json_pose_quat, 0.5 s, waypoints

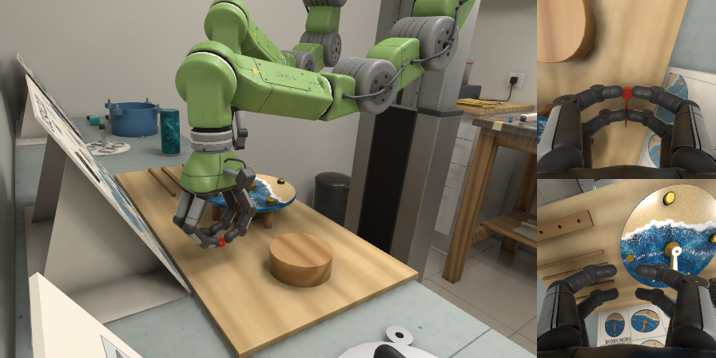R 492 -6 126, 0 1 -100, 24 97 1, 23, tips 19 -19 130, 18 19 131, -18 20 131, -18 -19 131. L 623 207 45, -1 8 -100, 99 11 0, 10, tips 19 13 130, 18 -12 130, -18 -7 130, -18 7 130. Base. Camera 851 661 340, -54 -76 -35, -83 56 6
{"right": {"position": [0.492, -0.006, 0.126], "rotation": [0.002, -0.119, -0.993, -0.007], "gripper": 0.023, "thumb": [0.019, -0.019, 0.130], "index": [0.018, 0.019, 0.131], "middle": [-0.018, 0.020, 0.131], "ring": [-0.018, -0.019, 0.131]}, "left": {"position": [0.623, 0.207, 0.045], "rotation": [0.030, -0.667, -0.744, -0.028], "gripper": 0.010, "thumb": [0.019, 0.013, 0.130], "index": [0.018, -0.012, 0.130], "middle": [-0.018, -0.007, 0.130], "ring": [-0.018, 0.007, 0.130]}, "base": [0.000, 0.000, 0.000]}

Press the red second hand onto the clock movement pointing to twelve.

{"right": {"position": [0.482, -0.121, 0.128], "rotation": [0.003, -0.238, -0.971, -0.003], "index": [0.018, 0.020, 0.131], "ring": [-0.018, -0.020, 0.131]}, "left": {"position": [0.577, 0.158, 0.098], "rotation": [0.041, -0.384, -0.922, -0.014], "gripper": 0.000, "thumb": [0.019, 0.008, 0.128], "index": [0.018, -0.004, 0.126], "middle": [-0.018, 0.000, 0.125], "ring": [-0.018, 0.001, 0.126]}}
